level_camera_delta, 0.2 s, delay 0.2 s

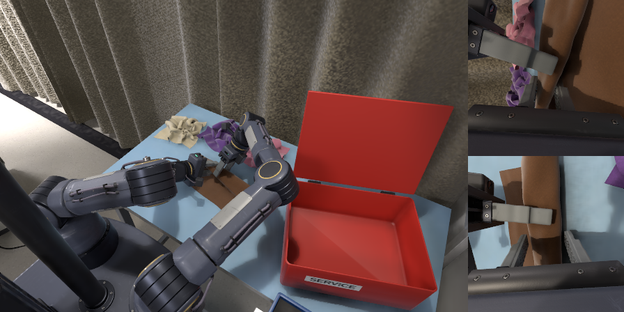R -43 830 731, -47 87 -15, 56 42 71, 58. L -76 836 750, 67 50 55, -32 86 -39, 25. Base. Camera 868, 0 72 70, 100 0 0

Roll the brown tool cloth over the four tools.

R498503500500500500497 L500500500500500500498 B500500500
